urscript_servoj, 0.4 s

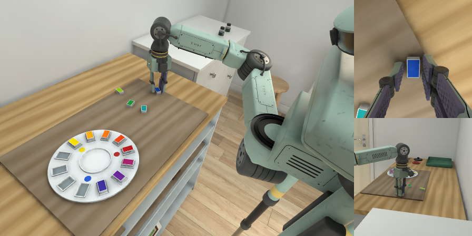R joints 69 103 -78 96 -76 100 59, 707 -172 34, 0 -1 -100, -50 -87 0, 29. Torso joints 550. Base. Camera 274 431 543, 34 -66 -67, -82 -55 12
servoj([1.2083, 1.8033, -1.3656, 1.6733, -1.3201, 1.7476, 1.0303])
rq_move(192)
set_torso([0.550])
set_base([0.000, 0.000, 0.0000])

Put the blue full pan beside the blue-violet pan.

rq_move(224)
